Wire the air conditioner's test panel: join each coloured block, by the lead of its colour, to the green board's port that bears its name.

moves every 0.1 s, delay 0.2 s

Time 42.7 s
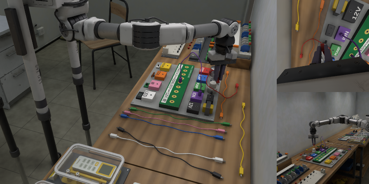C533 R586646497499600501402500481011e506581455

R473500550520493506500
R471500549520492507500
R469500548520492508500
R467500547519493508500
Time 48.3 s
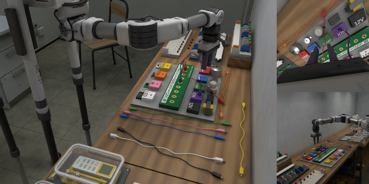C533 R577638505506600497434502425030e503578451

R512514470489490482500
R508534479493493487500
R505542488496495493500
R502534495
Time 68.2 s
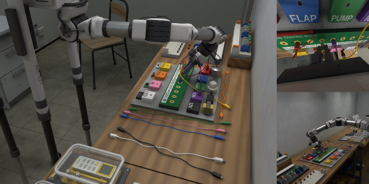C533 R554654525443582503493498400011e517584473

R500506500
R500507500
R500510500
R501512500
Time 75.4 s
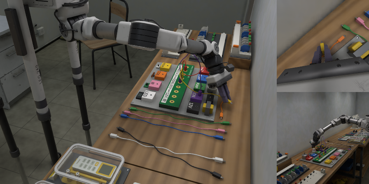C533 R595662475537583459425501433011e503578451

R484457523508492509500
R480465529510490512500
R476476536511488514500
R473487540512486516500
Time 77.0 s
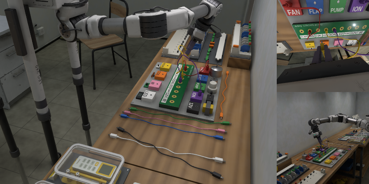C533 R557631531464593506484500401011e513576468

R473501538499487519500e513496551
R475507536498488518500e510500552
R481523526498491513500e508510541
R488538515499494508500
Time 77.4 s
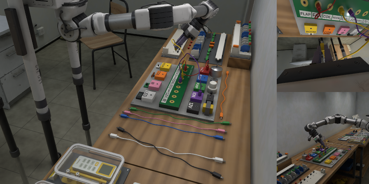C533 R543631550436576495508500400011e520575488

R495538507
R499527502
R500513500
R500504500
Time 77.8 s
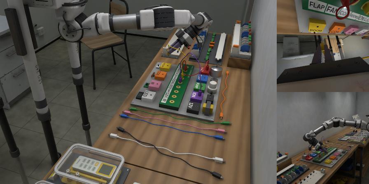C533 R538644558426566486518500402011e523582501

hold
hold
hold
hold
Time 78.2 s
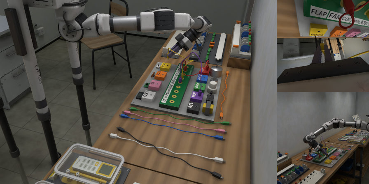C533 R538647558427567487518500402011e523584501

hold
hold
hold
hold
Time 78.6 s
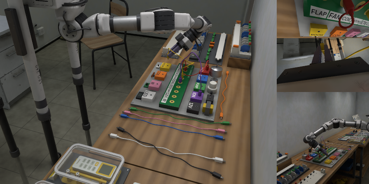C533 R538647558427567487518500402011e523584501

hold
hold
hold
hold
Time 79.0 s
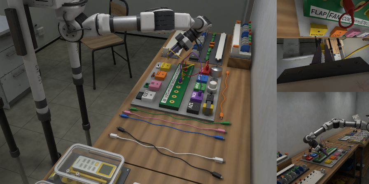C533 R538647558427567487518500402011e523584501

hold
hold
hold
hold
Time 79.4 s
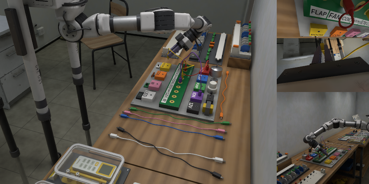C533 R538647558427567487518500402011e523584501

hold
hold
hold
R500510501
R500519503
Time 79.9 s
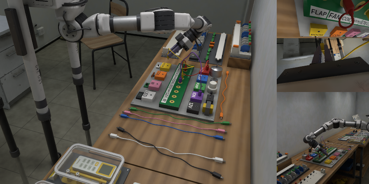C533 R538647558427567487518500402011e523584501

R500520503
R500516501
R500510500
R500507500
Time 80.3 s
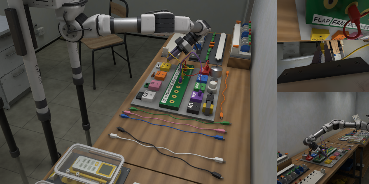C533 R538652559427567487517500402011e524588503

R500506500
R500506500
R500507500
R500510500
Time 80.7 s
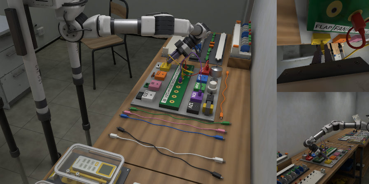C533 R538657559427567487518500402011e524590503

R500512500
R499513500
R499511500
hold
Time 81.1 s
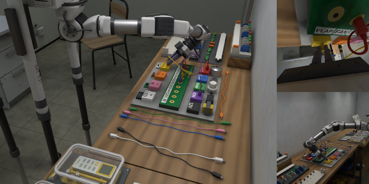C533 R538659559426566486518500402011e524591504

hold
R500505500
R500500500
R500499500
hold
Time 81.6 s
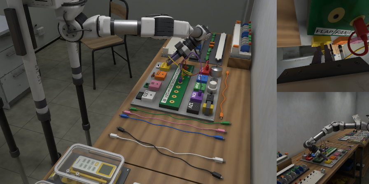C533 R538659559426566487518500402011e524592504

hold
hold
R501499500500500500511
hold
hold
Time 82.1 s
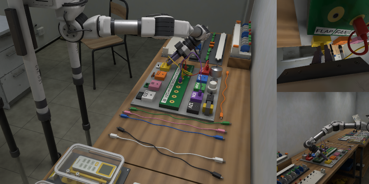C533 R538659559427567487518500402011e524591503

hold
R501498500
R507489501
R515477503
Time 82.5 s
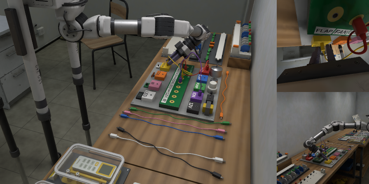C533 R538658559427567487518500402022e524591504

R524463503500501499500
R528456501500503497500
R525464490501509492500
R520478478501515487500
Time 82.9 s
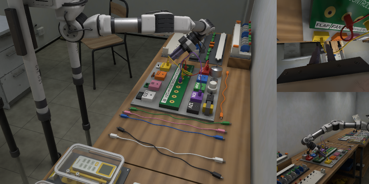C533 R543651560427567487517500402022e524587507

R517490469501520484500
R516498467500522482500
R515501466498522481500e482469447
R515501465496522482500e479469455
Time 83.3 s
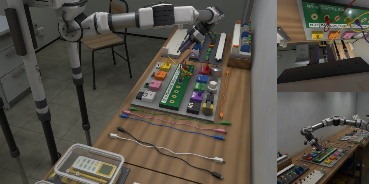C533 R553638552439579502497499400022e522576494

R516501465495522482500e477472460
R516501465494522482500e478484461
R516500465492522483500e480493464
R516500465490522484500e482497469
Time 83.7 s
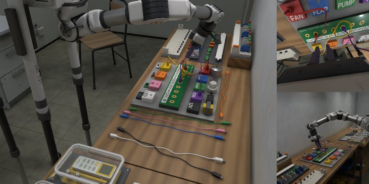C533 R560638537465593513464500407022e513564473

R516500466489522484500e485501474
R516500465488522485500e488502480
R516500464486523487500e492501488
R516500465485523488500e496502493
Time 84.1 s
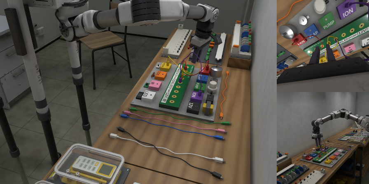C533 R567638522493600506435500424022e505562460

R515500465484523489500e500502499
R515500464483522490500e503499505
R516500464482522492500e507503509
R515499464482523493500e511505513
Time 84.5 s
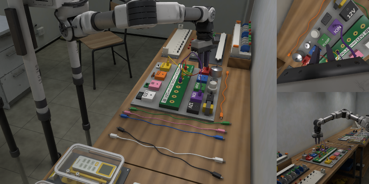C533 R573638506509598484413500450022e503563456

R515500464481523495500
R515499464481522497500
R515499465481522498500
R515500465480522499500
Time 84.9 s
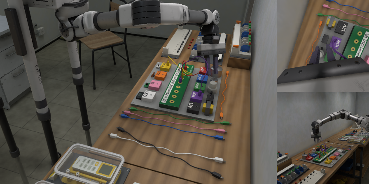C533 R580638490508589456402500482022e507564462

R515500465480522501500
R513505467482521503500
R509525477488515503500
R505544488493508502500
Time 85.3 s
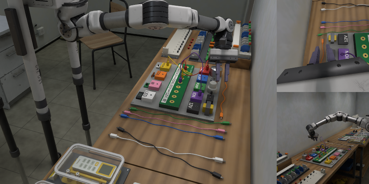C533 R586638475490573433401500516022e515570475

R502544495
R501531499499500500500
R500515500
hold
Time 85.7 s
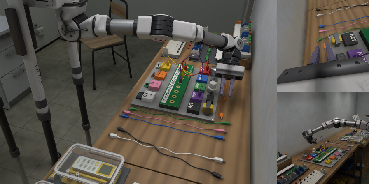C533 R589652468476564427405500531022e521586485

hold
hold
R499504496
R497509491
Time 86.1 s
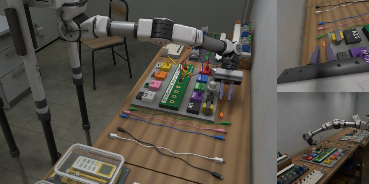C533 R589656468477564427405500531022e521589486

R494512484501501500500
R492514481
R494519483501500499500
R496522490501500499500
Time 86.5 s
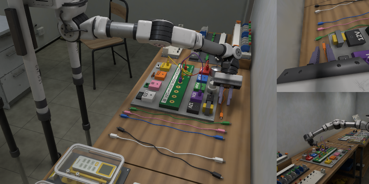C533 R587660463476564427405500531022e520590483

R498519496
R500513499
R500506500
R500502500
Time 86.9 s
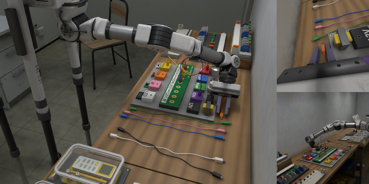C533 R585667459477565428405501532022e519593479

R500501500
hold
R500501500500500500478
hold
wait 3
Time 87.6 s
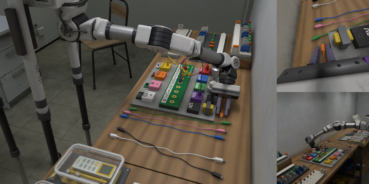C533 R585669459476565428405501532016e519594480

hold
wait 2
R501488499
R501473499
R501458496502499500500
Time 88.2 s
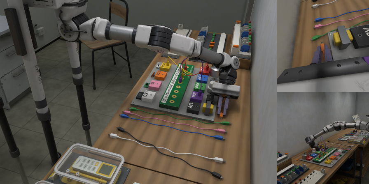C533 R585668460476565428405501532011e520594480

R502452491504497499500
R505459480509493498500
R508472475514489497500
R508486490519485497500
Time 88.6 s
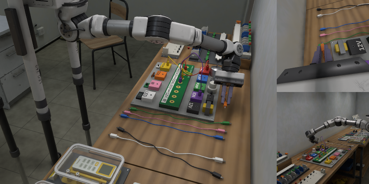C533 R586651457480569430404501528011e517583474

R505496514521483498500
R501501535521483499500
R498502546521484500500
R497501550521484502500
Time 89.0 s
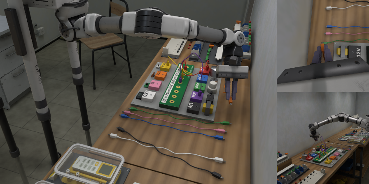C533 R589645456497586449400500506011e509573460

R496501550521483503500
R496501551521483504500
R495501550520484505500
R494501550519484507500
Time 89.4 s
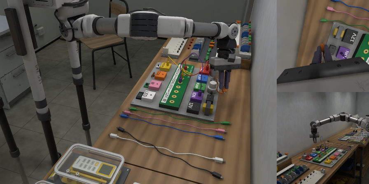C533 R588646477505597477402500480011e505572454

R492501550519484508500
R489500549519484509500
R487500548518484510500
R482500546517484511500
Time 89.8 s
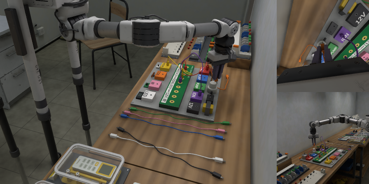C533 R585646499496600506410499457011e506578455

R476500543517484512500
R471500540516484513500
R468500538515484514500
R465500536514484515500
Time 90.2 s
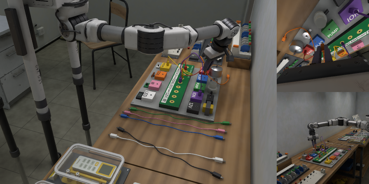C533 R576645518476593528423500436011e510586460

R465500531513484515500
R474503521509488511500
R485506512505494507500
R494505505
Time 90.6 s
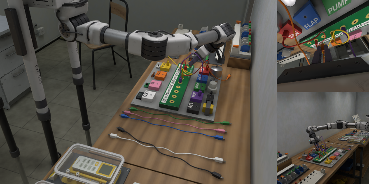C533 R562646533451579537440500420011e513595465

R498503501500499501500
R500500500
hold
hold
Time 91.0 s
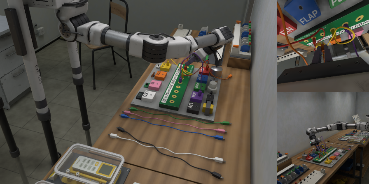C533 R559647535446576537443499418011e514598467

hold
hold
hold
hold
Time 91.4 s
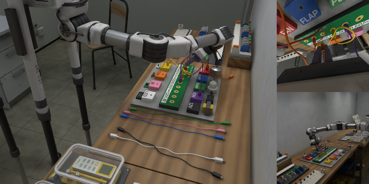C533 R560647535446576537443499418011e514598467

hold
hold
hold
hold
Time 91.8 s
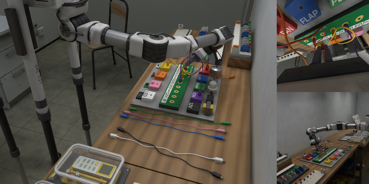C533 R560647535446576537443499418011e514598467

hold
hold
R500502500
R500511500
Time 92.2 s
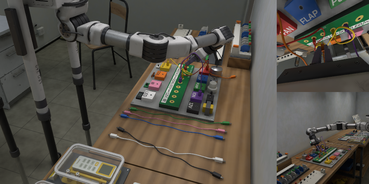C533 R560647535446576537443499418011e514598467

R500520500
R499519500
R498513500
R496506499
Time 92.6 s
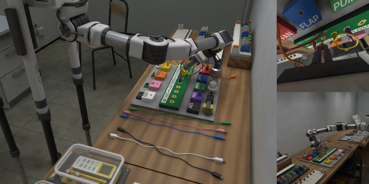C533 R560653535446576536443499418011e514600468

R495502499
R495501499
R496501499
R498501500
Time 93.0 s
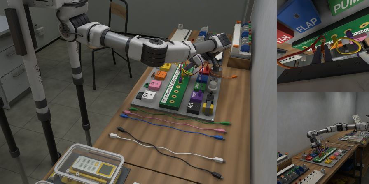C533 R558655535446576536443499418011e513602466

R500502500
R500502500
R500502500
R500504500
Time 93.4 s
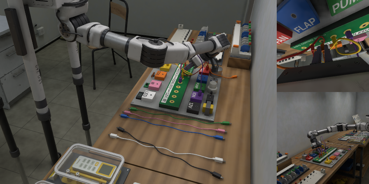C533 R557656535446576537443499418011e513602466

R500506500
R500508500
R500510500
R500512500
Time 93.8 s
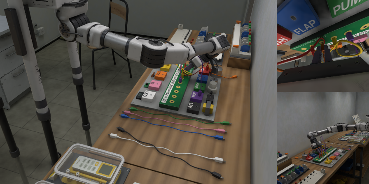C533 R557657534446576537443499418011e513603466

R500514500
R500513500
hold
hold
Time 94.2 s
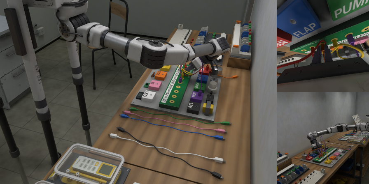C533 R557659534445575537443500418011e513604466

R500513501
R500514501
R500515501
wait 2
R500507500
R501500500
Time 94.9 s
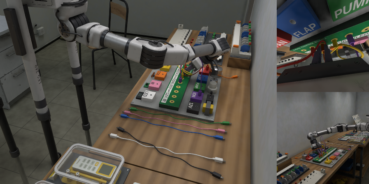C533 R557659534445575538444500417011e513604467

R501498500
hold
hold
R501498500501500500511
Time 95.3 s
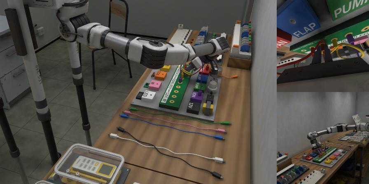C533 R557659534445575536444499417011e513604466

hold
hold
hold
R502494499
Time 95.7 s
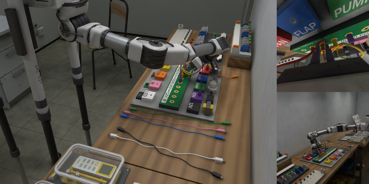C533 R557658534446575537443499418022e513604466

R506482496
R511468494499500498500
R517456492498498496500
R523459493496494492500
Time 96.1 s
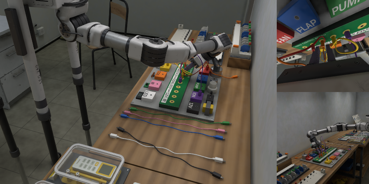C533 R559655534446575537443500418022e513602466

R529474495492489487500
R533488497490485482540
R534496498491484479540
R534501498492484477540
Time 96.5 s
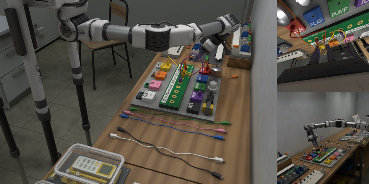C533 R570638531455586524453500412022e517590472

R535502498493484477540
R535501499494483476540
R535501499496483476527
R535501499498484476500
